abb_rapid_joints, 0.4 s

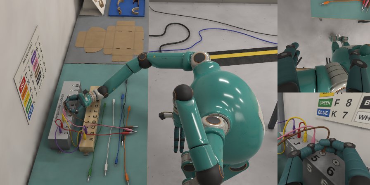R joints 93 43 -93 57 -89 -31 -101, 792 -71 116, 79 60 6, 57 -78 27, 0, tips 0 -8 131, 12 -2 129, -12 11 134. L joints 115 106 -32 132 -33 115 -17, 221 292 350, 0 -1 -100, 0 -100 1, 126, tips 0 75 145, 12 -74 147, -12 -74 147. Torso joints 413. Base. Camera 348 1209 1449, 3 -73 -69, -100 -4 0
T_ROB_R: MoveAbsJ [93.2,42.6,-93.3,57.2,-89.5,-31.4,-101.1], vmax, fine, tool0;
T_ROB_R: g_MoveTo 0.0;
T_ROB_R: Set_thumb [0.0,-7.7,130.9];
T_ROB_R: Set_index [11.5,-2.3,128.5];
T_ROB_R: Set_middle [-11.5,10.7,133.9];
T_ROB_L: MoveAbsJ [115.3,106.4,-32.2,131.9,-32.8,115.5,-17.2], vmax, fine, tool0;
T_ROB_L: g_MoveTo 126.1;
T_ROB_L: Set_thumb [0.0,75.1,145.4];
T_ROB_L: Set_index [11.5,-74.1,146.5];
T_ROB_L: Set_middle [-11.5,-74.1,146.5];
Set_torso [413.0];
Set_base [0.0,0.0,0.0];

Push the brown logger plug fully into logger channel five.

T_ROB_R: MoveAbsJ [92.9,41.6,-94.3,55.3,-90.4,-30.9,-99.2], vmax, fine, tool0;
T_ROB_R: Set_thumb [0.0,11.9,113.3];
T_ROB_R: Set_index [11.5,-13.0,120.0];
T_ROB_R: Set_middle [-11.5,-14.0,117.4];
T_ROB_L: MoveAbsJ [115.3,105.8,-32.3,131.5,-33.2,115.7,-17.1], vmax, fine, tool0;
Set_torso [412.1];
Set_base [-0.1,0.1,0.0];
